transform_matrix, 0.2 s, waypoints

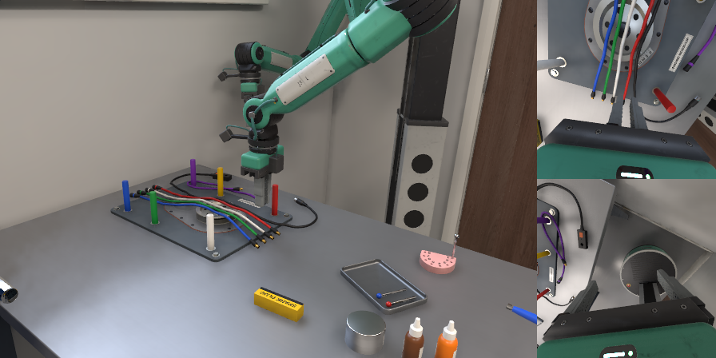R 423 55 149, -6 14 -99, 0 -99 -14, 110. L 344 517 79, 0 -1 -100, -44 -90 1, 13. Camera 262 1478 500, 7 -93 -36, -100 -8 2
right matrix: 0.998 0.004 -0.060 0.423 0.012 -0.990 0.138 0.055 -0.059 -0.139 -0.989 0.149; gripper: 0.110
left matrix: 0.896 -0.444 0.001 0.344 -0.444 -0.896 -0.012 0.517 0.006 0.011 -1.000 0.079; gripper: 0.013

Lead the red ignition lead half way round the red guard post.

left matrix: 0.896 -0.444 0.001 0.344 -0.444 -0.896 -0.011 0.516 0.006 0.009 -1.000 0.079
